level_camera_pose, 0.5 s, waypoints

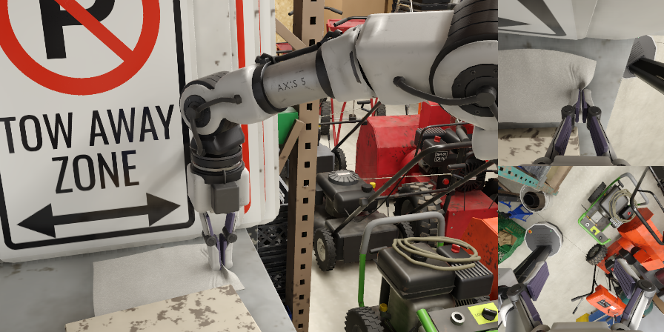R 540 223 1460, 0 100 0, 51 0 86, 96. L -42 410 638, 0 100 0, 96 0 29, 3. Camera 1675, 0 40 92, 100 0 0
R635556615500600500551500586096 L490602410500600500596500529003

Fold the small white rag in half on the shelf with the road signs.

L489598410500600500596500529005
